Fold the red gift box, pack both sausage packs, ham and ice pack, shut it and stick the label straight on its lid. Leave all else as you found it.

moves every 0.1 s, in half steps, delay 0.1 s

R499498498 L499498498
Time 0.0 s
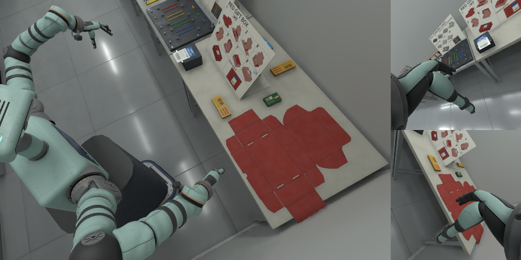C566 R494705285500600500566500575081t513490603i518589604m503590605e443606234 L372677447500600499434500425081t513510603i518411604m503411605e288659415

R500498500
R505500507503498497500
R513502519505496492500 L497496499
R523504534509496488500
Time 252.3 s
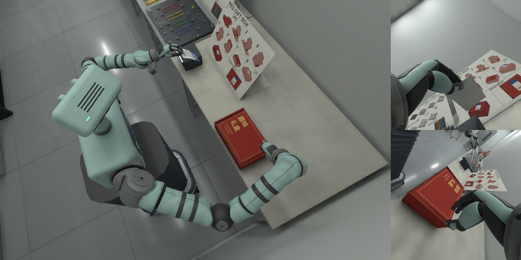C566 R549715313511599505463499593026t513520604i518559605m504558605e501699253 L464707441585551511452585479000t513464604i517456604m503456605e343711441

L573496420500498500500e604536528
L573496420e614546514
L572494418e617552500
L572496416500500500500e622556485
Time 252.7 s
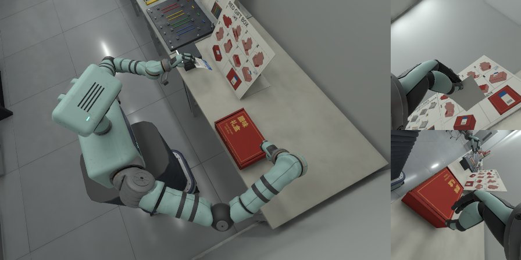C566 R550715313511599505463499593026t513520604i518559605m504558605e500698253 L478706426585551513452585478000t513464604i517456604m503456605e360718445

L572494418e622552472
L574494418e622546460
L574496418500500500500e616538449
L572496418e610530441
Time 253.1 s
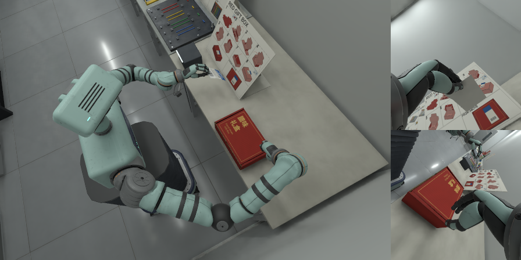C566 R550715313511599505463499593026t513520604i518559605m504558605e501699253 L495706409585551514452585478000t513464604i517456604m503456605e386730439

L572494416e604522436
L570496417e597514433
L568496418500500500500e588506432
L560496419e577500431
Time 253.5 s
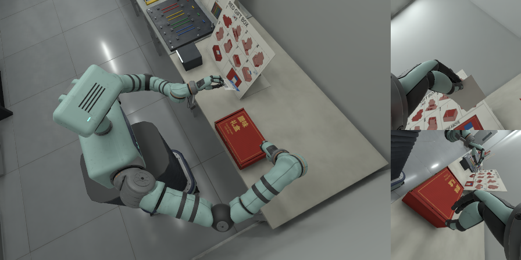C566 R550715313511599505463499593026t513520604i518559605m504558605e500699253 L511706391585551514452585477000t513464604i517456604m503456605e408735425

L551496418e566498431
L538498418e554498433
L528498419497500499500e545498437
L520500420e537498438
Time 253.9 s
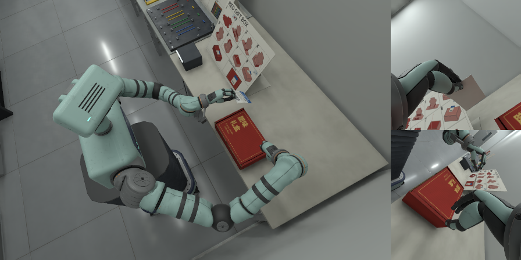C566 R550715312511599505463499593026t513520604i518559605m504558605e500699253 L521706373584552514452585477000t513464604i517456604m503456605e423735410

L514500422e530496438
L510500424e527494439
L507500421e525492440
L508502423e527486445
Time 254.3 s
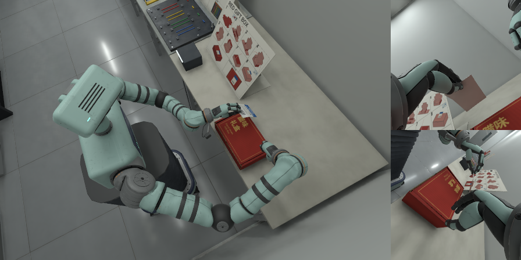C566 R550715312511599505463499593026t513520604i518559605m504558605e500698253 L525707353585551514452585476000t513464604i517456604m503456605e431734393

L508500423e533474456
L508500423e539464462
L508500429e536462465
L503500456e521476477
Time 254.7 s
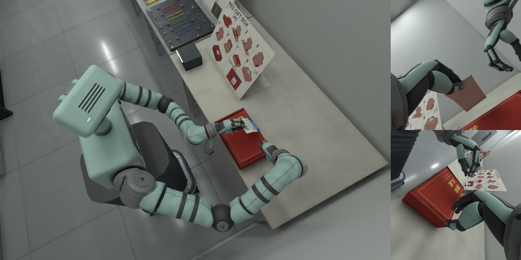C566 R550715312511599505463499593026t513520604i518559605m504558605e500698253 L527707338585551514453585476000t513464604i517456604m503456605e437729386

hold
hold
hold
hold
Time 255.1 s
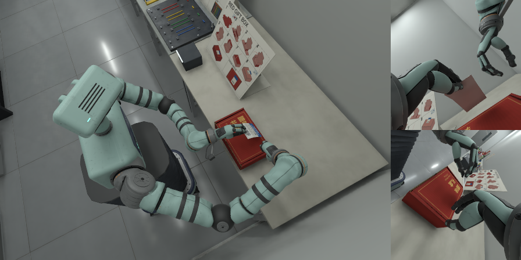C566 R550715313511599505463499593026t513520604i518559605m504558605e500698253 L528708334585551514452585476000t513464604i517456604m503456605e439727383

hold
R497496497
L497496503
hold
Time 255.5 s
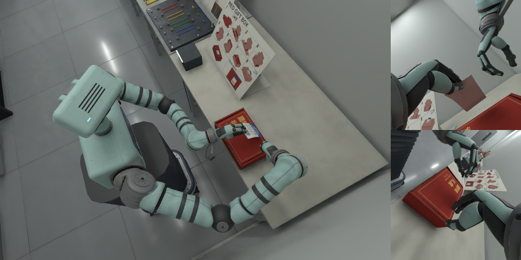C566 R550715312511599506463499593026t513520604i518559605m504558605e500698252 L528708335585552514452585477000t513464604i517456604m503456605e439727383

hold
hold
R498502507 L490514495500502500500e502498510
R498508511 L484532491500506500500e501498519
R498510513 L487532494e502498516
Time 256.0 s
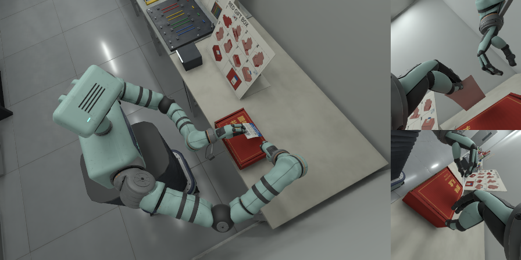C566 R550715313511599505463499593026t513520604i518559605m504558605e500699253 L527709334585552514452585477000t513464604i517456604m503456605e439727384

R501510515 L490528497500502500500e502498512
R501510515 L489530493503502501500e503498508
R498508513 L484532491e502496506
R498508513 L479534490503500501500e504494505
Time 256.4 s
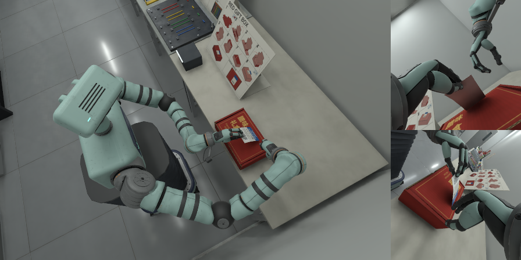C566 R550719316511599505463499593026t513520604i518559605m504558605e501700255 L525717333585552512451585479000t513464604i517456604m503456605e439727387

R498510513 L481536490503500501500e503494503
R500510513 L486538492503500501500e504494501
R500508513 L490534495503500501500t503486494m500505498e506494500
R499504509 L493518498e504496501
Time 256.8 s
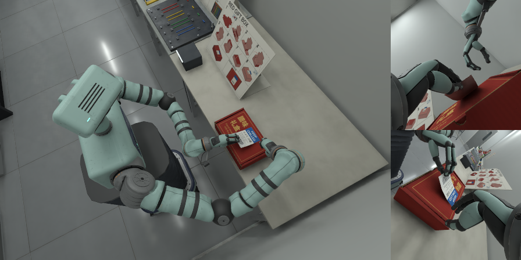C566 R551721318511599505463499593026t513520604i518559605m504558605e501702258 L522725330585552513451585481000t513464604i517456604m503456605e440726388

L496502499501500502500e502498499
Le502498499
hold
R493496505
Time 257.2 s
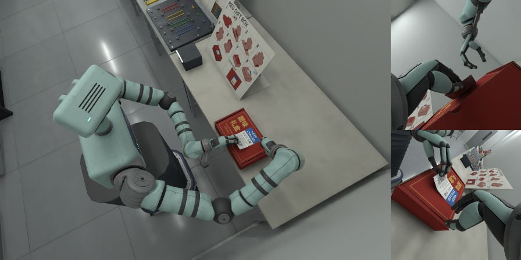C566 R551722319511599505463499593026t513520604i518559605m504558605e501702259 L521728330584552513450585481000t513464604i517456604m503456605e440725388

R483498530
R473502555 L496498501e507490502
R468502565 Le510486503
R468504563
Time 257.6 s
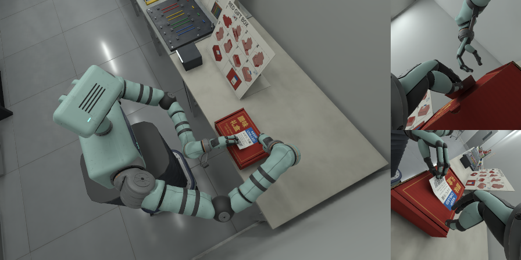C566 R548723327511599505463499593026t513520604i518559605m504558605e501704263 L521728330584552513450585481000t513464604i517456604m503456605e441724388

R472508553
R476512541e496520529
R482516532
R486518526
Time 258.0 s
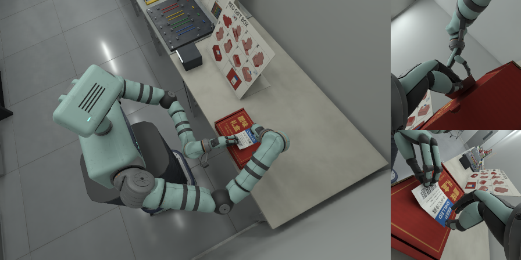C566 R543725337511599505463499593026t513520604i518559605m504558605e501707267 L521728330584552513450585481000t513464604i517456604m503456605e441724388

R490518514
R493516505
R496516501
R498514501
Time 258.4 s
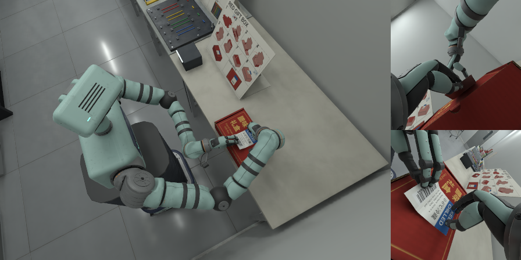C566 R541730340511599505463499593026t513520604i518559605m504558605e499710269 L521728330584552513450585481000t513464604i517456604m503456605e441724388

R497508499
hold
hold
R499512498i501501500 L498496501t501493497i500505498m500503498
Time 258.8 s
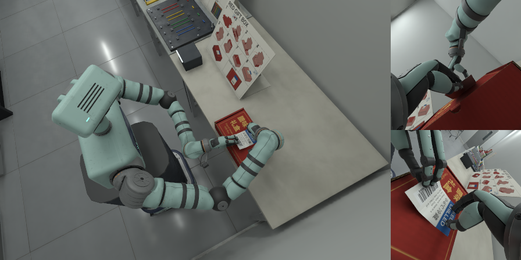C566 R541731340511599506463498593026t512520604i517558605m504558605e499711269 L521728330584552513450585481000t513464604i517456604m503456605e441724388

R499516498 L496494499t501500500i500501500m500501500
R500518500 Lt500501500i500499500m500499500
R500522500t501500501i501501501 Lt500501500i500498500m500498500
L498496501t500501500i500497500m500497500
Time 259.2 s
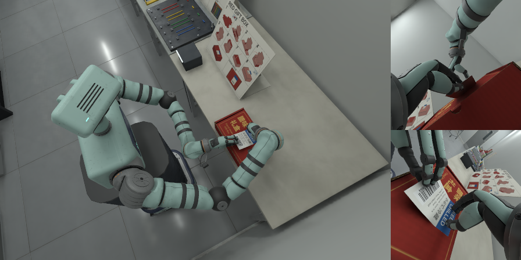C566 R541731341511599506463499593026t512520604i517558605m504558605e499711270 L521728330584552513450585481000t513466605i517455605m503455606e441724388

R499522498t501505500i500499500m500499500 L496494499t500502500i500496500m500497500
Rt501509498i500496499m500497499 L490494495t500508500i500492501m500492500e502500499
Rt501507499i500497500m500498500 L480494492t500509499i500494501e499502498
Rt501505499i500497500 L474494488t500508499m501495500e497504497
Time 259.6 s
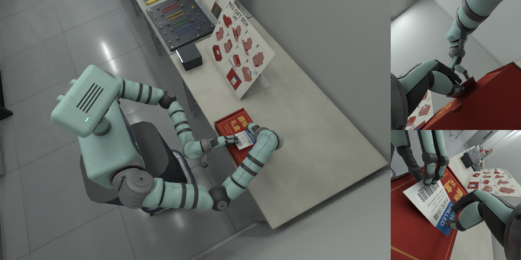C566 R541731340511599506463499593025t512520604i517558605m504557605e499711269 L520728330584552514450585481007t512470605i517450605m503451605e441723388

Ri500499500m500501500 L469492486t501506499i501499500e498504494
Rt499502500 L466490483t502504499e500504494
Rt499501500i500501500m500501500 L477494489t501499500e501500496
L492498496t500497501e501498497
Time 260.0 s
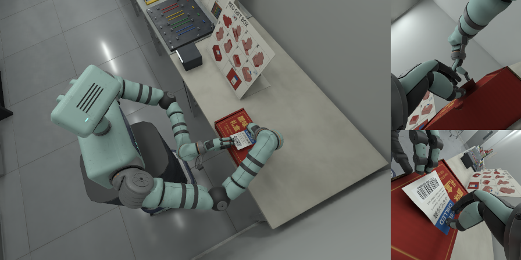C566 R541731340511599506463499593021t513523604i517556604m504557605e499711269 L515727327584552513451585481019t512478604i518447605m504446605e441724388

Le502500499
Rt500502500i501499501 L501500502t500498500
Rt500504500i500498501m500499500
Rt500505500
